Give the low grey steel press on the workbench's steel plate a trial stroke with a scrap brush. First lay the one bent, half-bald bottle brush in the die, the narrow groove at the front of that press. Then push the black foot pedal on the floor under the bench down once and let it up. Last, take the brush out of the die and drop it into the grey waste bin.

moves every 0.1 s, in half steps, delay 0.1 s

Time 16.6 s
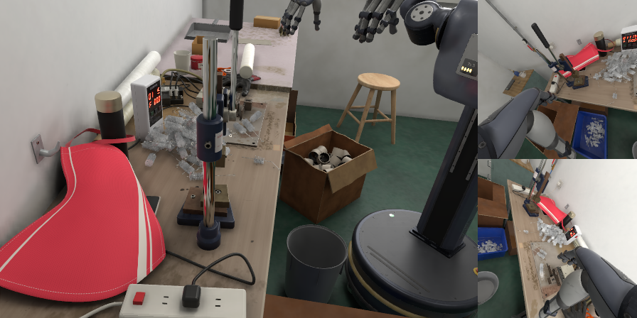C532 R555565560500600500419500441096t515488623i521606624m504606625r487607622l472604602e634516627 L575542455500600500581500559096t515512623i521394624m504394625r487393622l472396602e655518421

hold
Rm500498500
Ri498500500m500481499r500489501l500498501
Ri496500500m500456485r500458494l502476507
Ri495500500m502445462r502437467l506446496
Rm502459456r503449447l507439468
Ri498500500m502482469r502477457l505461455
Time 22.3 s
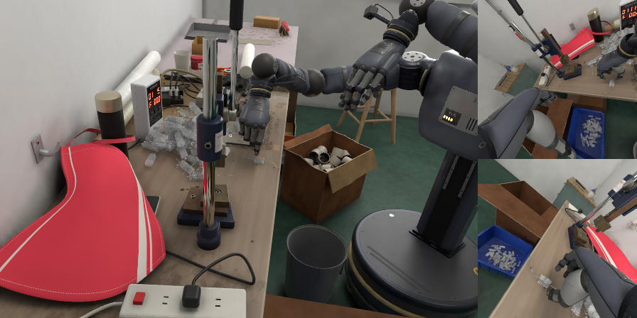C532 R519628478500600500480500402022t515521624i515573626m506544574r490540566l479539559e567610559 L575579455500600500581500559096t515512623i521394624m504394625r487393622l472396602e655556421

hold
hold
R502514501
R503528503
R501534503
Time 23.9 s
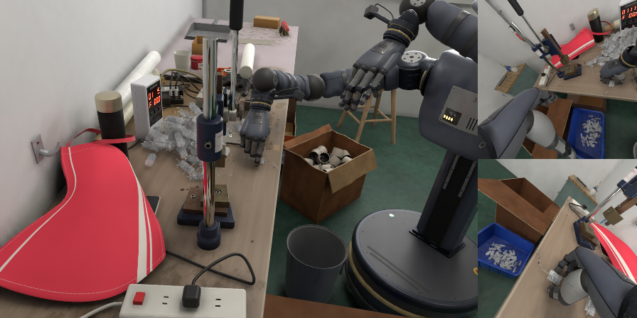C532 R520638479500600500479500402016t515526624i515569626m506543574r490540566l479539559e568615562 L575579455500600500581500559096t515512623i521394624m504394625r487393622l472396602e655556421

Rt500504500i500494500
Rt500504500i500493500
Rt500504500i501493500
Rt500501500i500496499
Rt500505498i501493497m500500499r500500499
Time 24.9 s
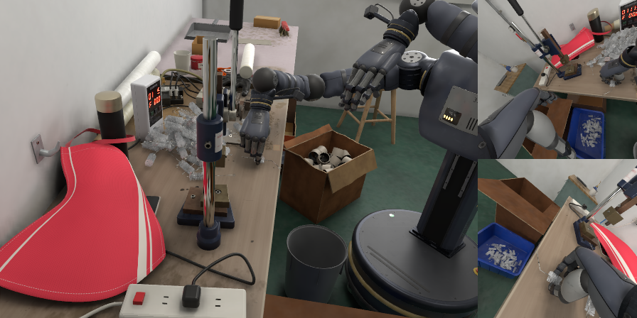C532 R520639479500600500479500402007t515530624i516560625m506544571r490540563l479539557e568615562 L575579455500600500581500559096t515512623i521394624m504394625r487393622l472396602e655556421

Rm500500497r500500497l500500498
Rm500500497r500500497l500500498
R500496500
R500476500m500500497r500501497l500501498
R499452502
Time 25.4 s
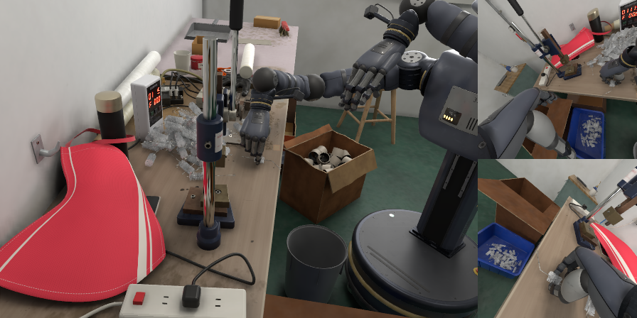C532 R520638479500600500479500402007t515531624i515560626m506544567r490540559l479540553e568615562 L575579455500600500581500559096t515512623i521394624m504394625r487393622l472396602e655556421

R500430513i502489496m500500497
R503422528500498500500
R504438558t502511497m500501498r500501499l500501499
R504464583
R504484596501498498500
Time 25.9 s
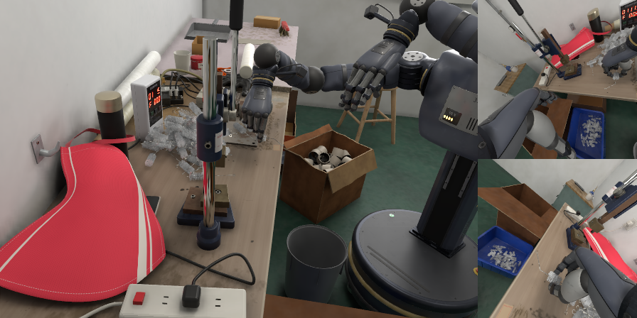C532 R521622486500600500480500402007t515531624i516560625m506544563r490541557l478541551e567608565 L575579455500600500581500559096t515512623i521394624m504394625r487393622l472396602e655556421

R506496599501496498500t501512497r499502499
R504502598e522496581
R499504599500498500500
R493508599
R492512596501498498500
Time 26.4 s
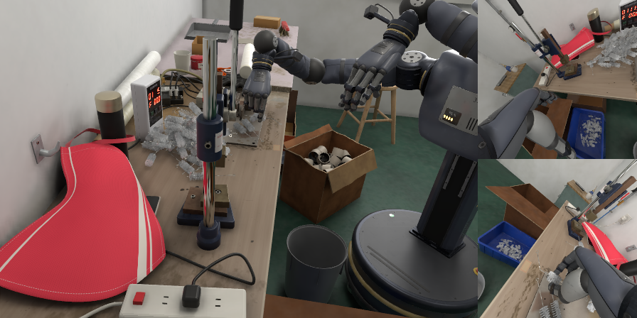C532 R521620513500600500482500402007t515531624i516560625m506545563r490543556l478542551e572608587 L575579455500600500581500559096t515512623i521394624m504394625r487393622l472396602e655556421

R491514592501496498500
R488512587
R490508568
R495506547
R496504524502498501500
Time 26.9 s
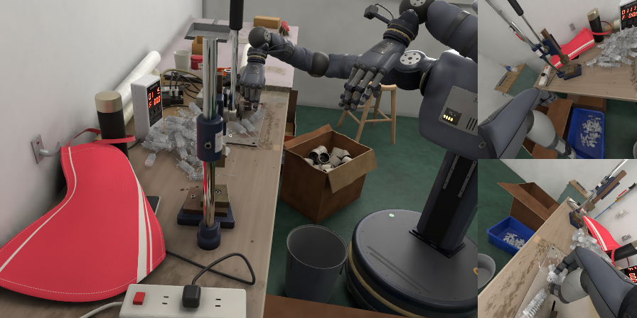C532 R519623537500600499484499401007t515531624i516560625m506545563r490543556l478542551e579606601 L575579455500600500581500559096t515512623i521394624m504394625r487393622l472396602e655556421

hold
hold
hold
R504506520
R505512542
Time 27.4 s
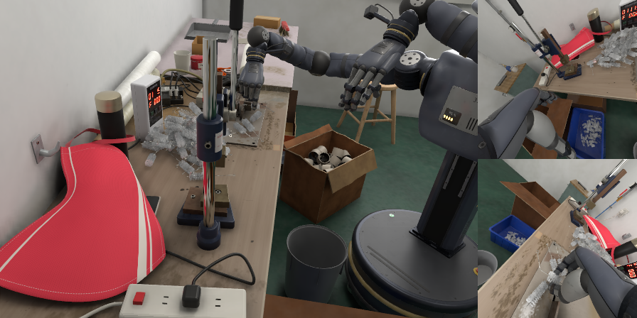C532 R518624540500600500485500401007t515531624i516560625m506545563r490543556l478542551e580606602 L575579455500600500581500559096t515512623i521394624m504394625r487393622l472396602e655556421

R507514557
R507518563
R505520556
R503522541
R503526524
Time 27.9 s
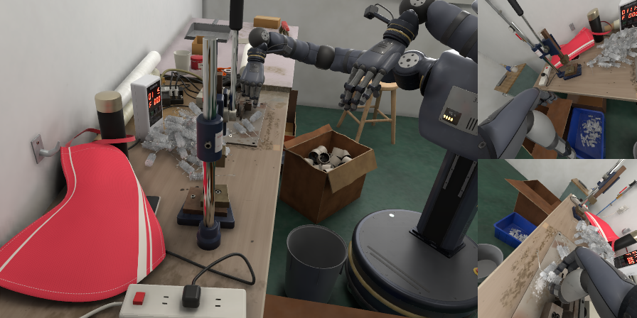C532 R520628554500600500485500401007t515531624i516560625m506545563r490543556l478542551e587602612 L575579455500600500581500559096t515512623i521394624m504394625r487393622l472396602e655556421

R503524511
R502516507
R502508507
R502504507
R502502507
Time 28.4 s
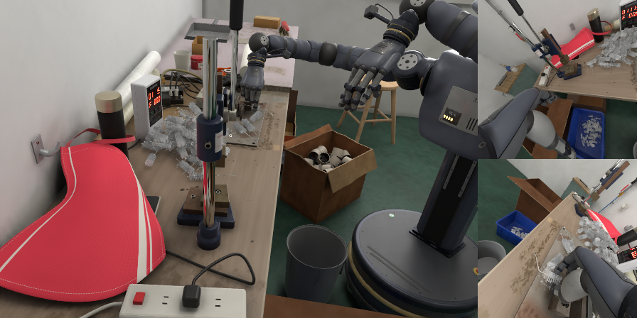C532 R520633559500600500485500401007t515531624i516560626m506545563r490543556l478542551e590599615 L575579455500600500581500559096t515512623i521394624m504394625r487393622l472396602e655556421

R502500507
R502500507
R502502507t503512497
R501504504500498500500
R501504503500494500500t505511497
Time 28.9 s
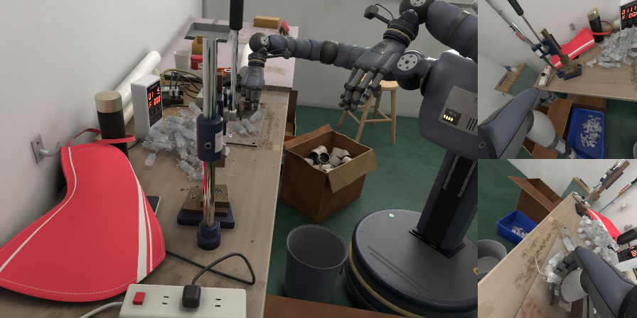C532 R521634560500600500485500401007t513531624i516561626m506545563r490543556l478542551e591598617 L575579455500600500581500559096t515512623i521394624m504394625r487393622l472396602e655556421

R502506501500494500500
R503506499500494500500
R503506499500494500500
R501504498500496500500
R501504498500496500500
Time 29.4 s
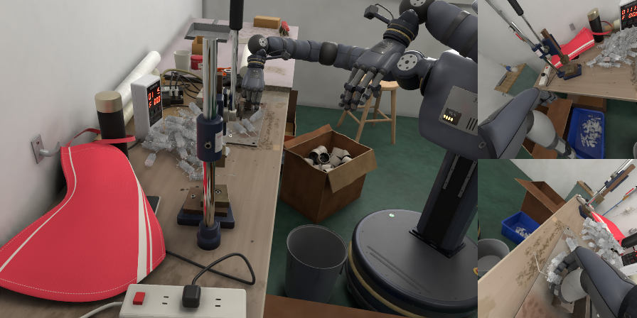C532 R521636560500600500491500400007t515531624i516561626m506545563r490543556l478542551e591599616 L575579455500600500581500559096t515512623i521394624m504394625r487393622l472396602e655556421

R502506501500494500500
R502506501500494500500
hold
hold
Rt503509498i501492498
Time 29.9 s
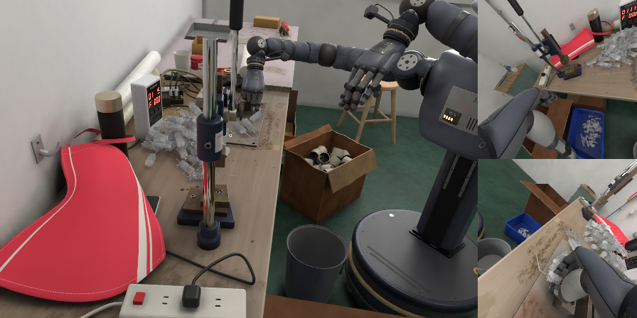C532 R521637560500600500495500400007t515531624i516561626m506545563r490543556l478542551e590600615 L575579455500600500581500559096t515512623i521394624m504394625r487393622l472396602e655556421

Rt501503499i500497499
Rt500499500i500501500
Rt500498500i500502500
Rt500497500i500503500
Rt500496500i499505500
Rt500492500i499511500m500498503r500498504l500498504
Rt500495500i499512500m500499503r500499503l500499503
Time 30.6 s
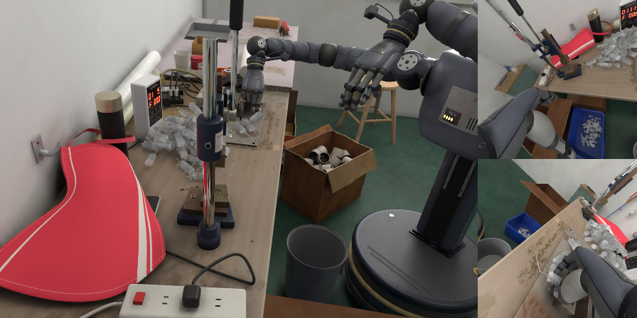C532 R521637560500600500495500400012t515527624i516563625m506545563r490543556l478542551e590600615 L575579455500600500581500559096t515512623i521394624m504394625r487393622l472396602e655556421

Ri499510500m500499508r500498507l501498506
Ri500506500m500499507r500499504l501500503
R501496498m500500506r500500504l500500503
R501474498t500501500m500500504r500499504l500499503
R503448499t501506499i501494499m500501501r500499502l501499502
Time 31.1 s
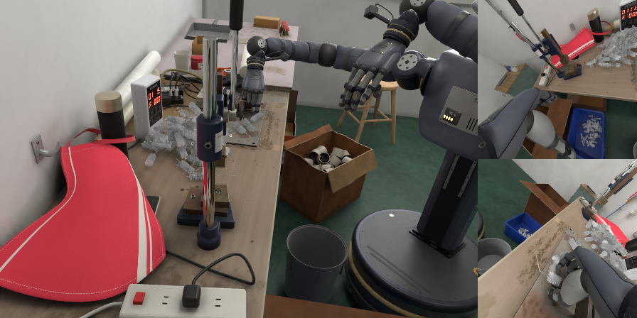C532 R521637560500600500495500400022t515522624i515576625m506543572r490541563l478540557e590600615 L575579455500600500581500559096t515512623i521394624m504394625r487393622l472396602e655556421

R520426496503500503500t501510498i501489498m500500497r500500498l501500499
R541418490506500506500t500499500i500501500m500500501r500500501l501500501
R566428484511502510500t500501500i500499500m500500501r500500501l500500501
R585446477515502511500t499494501i499502501m500500502r500500502
R597456475515502513500t500496501m500500501r500500501
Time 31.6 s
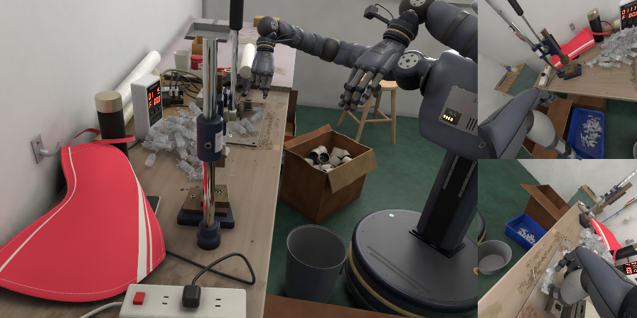C532 R530619558495600505494505400017t515526624i516572625m506543573r490540565l479539559e593594618 L575579455500600500581500559096t515512623i521394624m504394625r487393622l472396602e655556421

R599458474515502513500e552450534
R599460474515502513500e539468521
R595460472515502513500e527476513
R593462474515502511500
R588464476513500511500
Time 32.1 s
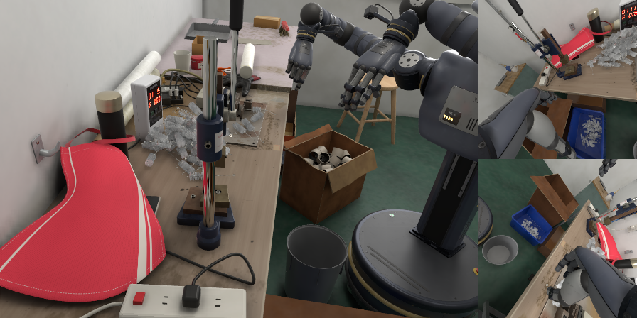C532 R556607552482596521490519402020t515522625i515571625m506543574r490540566l478539559e606581626 L575579455500600500581500559096t515512623i521394624m504394625r487393622l472396602e655556421

R569472481512500508500
R549480486509500505500
R523490495
R506498500500500500500
hold
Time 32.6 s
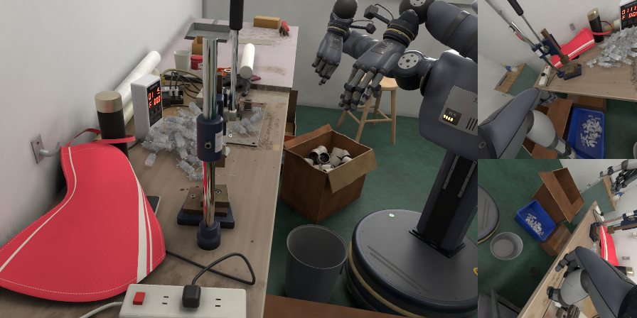C532 R572600547475592530488527405020t515522625i515571625m506543574r490540566l478539559e601585624 L575579455500600500581500559096t515512623i521394624m504394625r487393622l472396602e655556421

hold
hold
R498502499e491512495 L501504498
R500508500e491518495 L500510500e501510498
R500516500e496518499 L500516500e500516500
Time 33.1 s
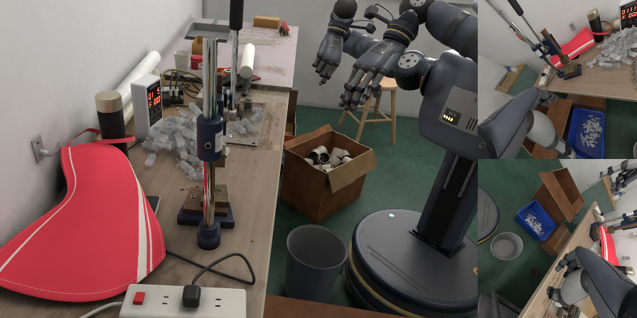C532 R572600548475592529488527404020t515522625i515571625m506543574r490540566l478539559e601585624 L575580455500600500581500559096t515512623i521394624m504394625r487393622l472396602e655556421

R500524500e500522500 L500522500e500524500
R500530500e498530499 L500528500e500530500
R502534501e502530501 L500536500e500534500
R502540501e509526505 L500542500e501538498
R500546500e516522507 L503546499e501542496
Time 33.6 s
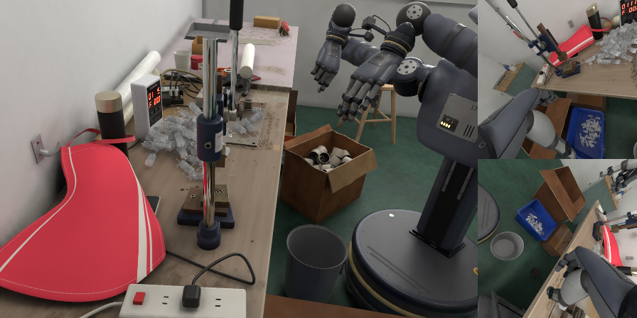C532 R572607548475592529488527404020t515522625i515571625m506543574r490540566l478539559e601592624 L575587455500600500581500559096t515512623i521394624m504394625r487393622l472396602e655563421

R500546500e509530505 L501546498e501544498
R500542500e502540501 L500542500e500542500
R500538500e496542499 L500538500e499540502
R500540500e498540499 L500538500e500540500
R500536500e498538499 L500536500e500538500
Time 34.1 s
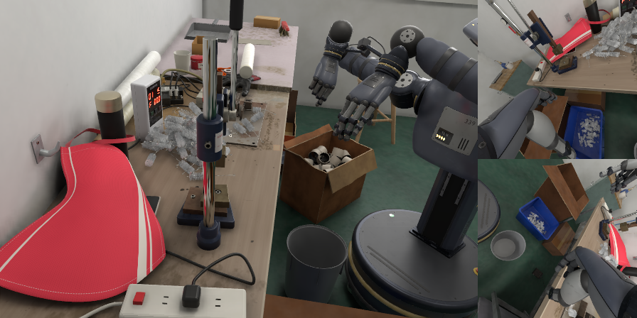C532 R572620547475592529488527404020t515522625i515571625m506543574r490540566l478539559e603601625 L575599455500600500581500559096t515512623i521394624m504394625r487393622l472396602e655575421

R500536500e502534501 L500538500e500538500
R502538501e498538499 L500538500e500538500
R502536501e498538499 L500536500e500536500
R500534500e500534500 L500534500e500536500
R500536500e500534500 L502536501e500536500
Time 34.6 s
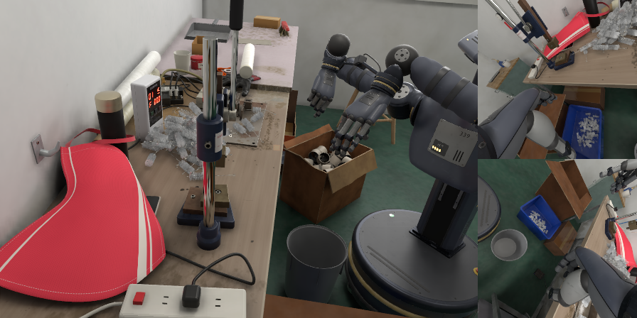C532 R572630547475592529488527404020t515522625i515571625m506543574r490540566l478539559e603612625 L575610455500600500581500559096t515512623i521394624m504394625r487393622l472396602e655585421

R500536500e500536500 L502536501e500536500
R500536500e500534500 L501536498e500536500
R500534500e498538499 L501534498e502536501
R500538500e498540499 L500538500e500538500
R500536500e498538499 L500536500e500536500
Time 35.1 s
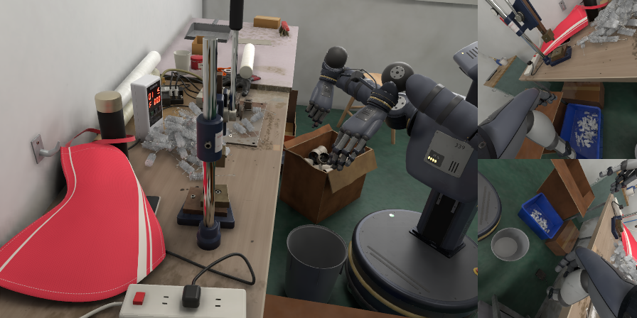C532 R572641547475592529488527404020t515522625i515571625m506543574r490540566l478539559e603624625 L575621455500600500581500559096t515512623i521394624m504394625r487393622l472396602e655598421

R500536500e500534500 L500536500e500536500
R502538501e502534501 L500536500e500538500
R500534500e498538499 L500534500e499536502
R500534500e497538497 L500536500e502536501
R500542500e502538501 L500540500e500540500
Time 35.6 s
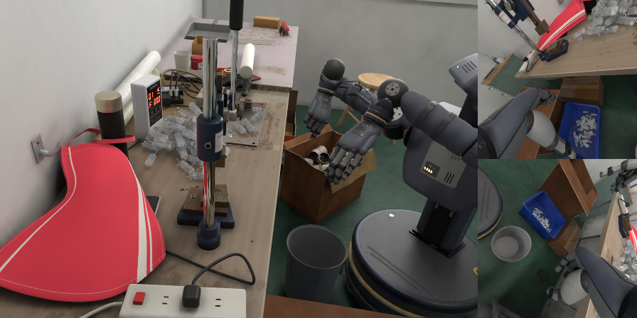C532 R572650547475592529488527404020t515522625i515571625m506543574r490540566l478539559e603632625 L575630455500600500581500559096t515512623i521394624m504394625r487393622l472396602e655606421

R500542500e502538501 L500540500e500542500
R500538500e496542499 L502538501e500540500
R500536500e496540499 L502538501e500538500
R500536500e498538499 L500538500e500538500
R502540501e502536501 L500540500e500538500
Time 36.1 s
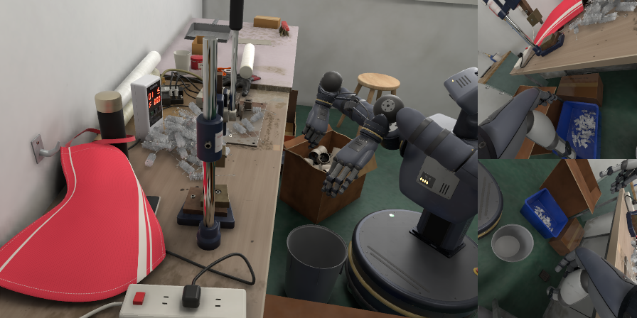C532 R572661547475592529488527404020t515522625i515571625m506543574r490540566l478539559e603643625 L575641455500600500581500559096t515512623i521394624m504394625r487393622l472396602e655617421

R502538501e502536501 L500538500e500538500
R500536500e498538499 L501534498e500536500
R500534500e497538497 L501534498e500536500
R500536500e498536499 L500536500e500536500
R500534500e498534499 L500534500e499534502
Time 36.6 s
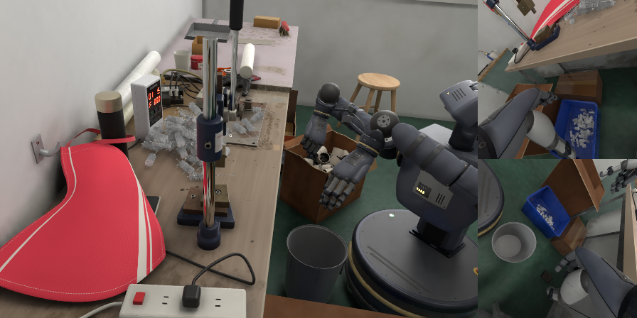C532 R572672548475592529488527404020t515522625i515571625m506543574r490540566l478539559e603653625 L575651455500600500581500559096t515512623i521394624m504394625r487393622l472396602e655627421

R500534500e500534500 L500536500e500536500
R500536500e500536500 L500536500e500536500
R500538500e502534501 L500536500e500536500
R500536500e498536499 L500534500e500536500
R502532501e498536499 L500534500e500534500
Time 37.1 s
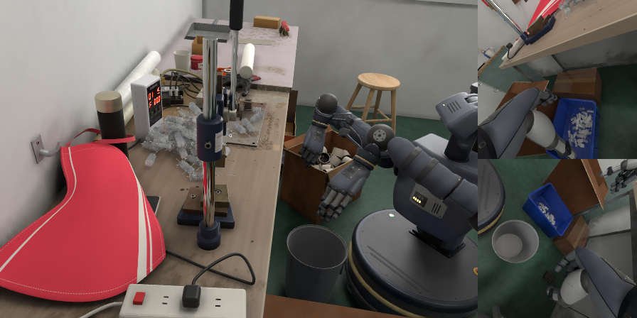C532 R572682548475592529488527404020t515522625i515571625m506543574r490540566l478539559e603663625 L575661455500600500581500559096t515512623i521394624m504394625r487393622l472396602e655637421

R500532500e498534499 L500534500e502534501
R500536500e498536499 L502536501e502536501
R500536500e497540497 L500536500e500538500
R500532500e493540496 L500532500e499536502
R501526498e484550491 L500526500e501532504
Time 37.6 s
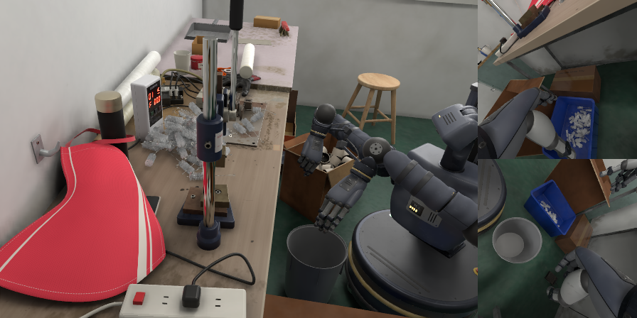C532 R572691548475592529488527404020t515522625i515571625m506543574r490540566l478539559e603674625 L575671455500600500581500559096t515512623i521394624m504394625r487393622l472396602e655647421

R501520498e486538491 L500518500e501522503
R500512500e495518496 L500512500e500514500
R502504501e500506500
Re502500501
hold
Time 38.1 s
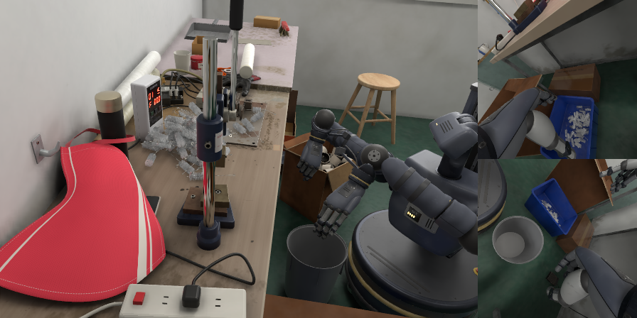C532 R572696548475592529488527404020t515522625i515571625m506543574r490540566l478539559e601682624 L575676455500600500581500559096t515512623i521394624m504394625r487393622l472396602e655653421

hold
hold
R484522497498508499500t500493500i500507500
R466546493494518500500t500485500i500515500
R454564491491524501500t500478500i500522500
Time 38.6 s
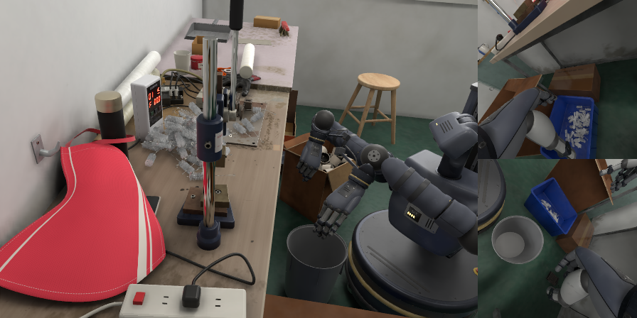C532 R570699547477593529484526405025t515519625i515575625m506543574r490540566l478539559e604678626 L575676455500600500581500559096t515512623i521394624m504394625r487393622l472396602e655653421

R444578490489528501500t500477500i500522500
R439586488489530501500t500481499i500517499
R437588488489532501500t500487498i500512498
R437588488487532502500
R438586490487530502500
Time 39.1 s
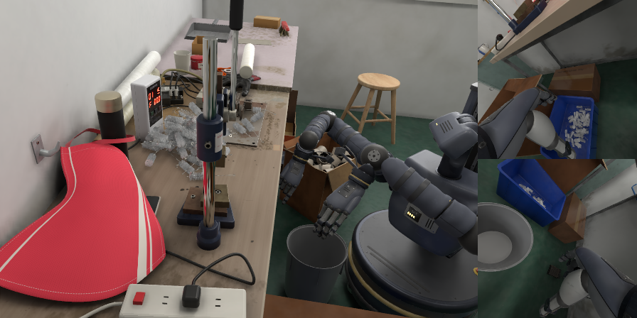C532 R556719544484595527461519410068t515491624i515603624m506543574r490540566l478539559e604678626 L575676455500600500581500559096t515512623i521394624m504394625r487393622l472396602e655653421

R438586490489530503500
R437588488489532501500
R437588488487532500500
R439588488487532502500
R438588490489532503500
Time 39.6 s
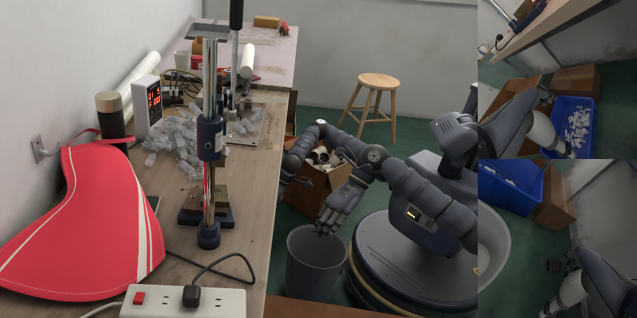C532 R539743541491598520436509424072t515488623i515606623m506543574r490540566l478539559e596688621 L575676455500600500581500559096t515512623i521394624m504394625r487393622l472396602e655653421

R436588490489532503500
R437588488489532503500
R439588488489532501500
R438588490489532501500
R438588490489532503500
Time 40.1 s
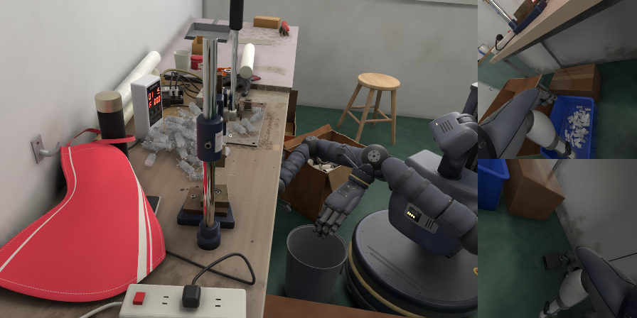C532 R522767538495599511416502445072t515488623i515606623m506543574r490540566l478539559e589705612 L575676455500600500581500559096t515512623i521394624m504394625r487393622l472396602e655653421

R440588489489528503500
R440590489491526501500
R442592490491522501500
R447592489493518502500
R449592490495514503500
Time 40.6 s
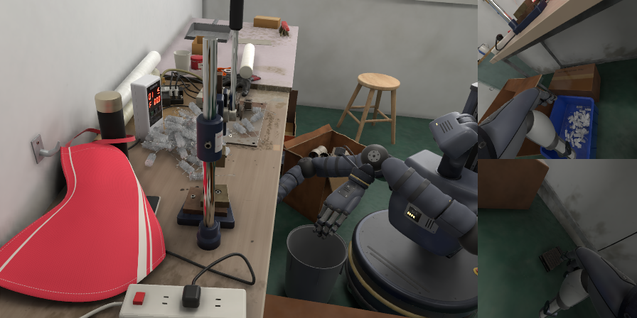C532 R506792535497600503405498468072t515488623i515606623m506543574r490540566l478539559e585725598 L575676455500600500581500559096t515512623i521394624m504394625r487393622l472396602e655653421

R453588491495510503500
R465570493497506501500
R477548494499504502500
R488524498
R496508499
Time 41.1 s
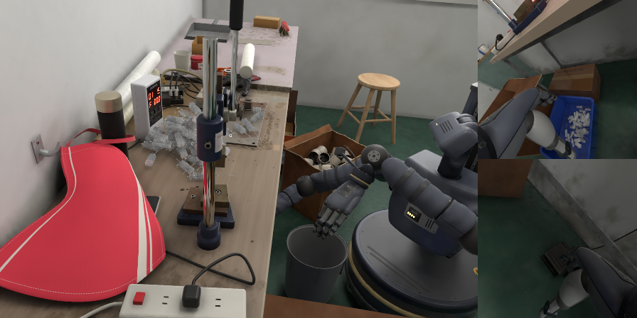C532 R495813533497600500403497476072t515488623i515606623m506543574r490540566l478539559e583736579 L575676455500600500581500559096t515512623i521394624m504394625r487393622l472396602e655653421

hold
R500500500
R500502500
R499512502
R497524501
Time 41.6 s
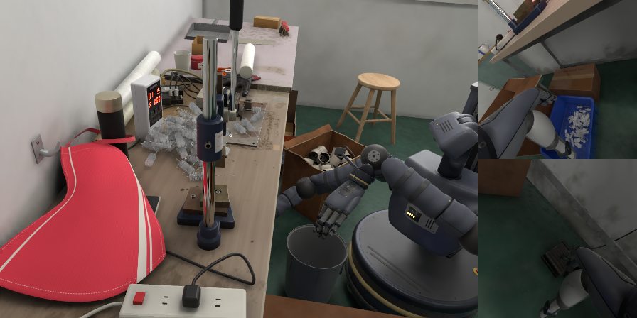C532 R495814533496600500403496476072t515488623i515606623m506543574r490540566l478539559e583736579 L575676455500600500581500559096t515512623i521394624m504394625r487393622l472396602e655653421

R497530501
R497528501
R500528500
R499528502i501499500
R501534503501500498500
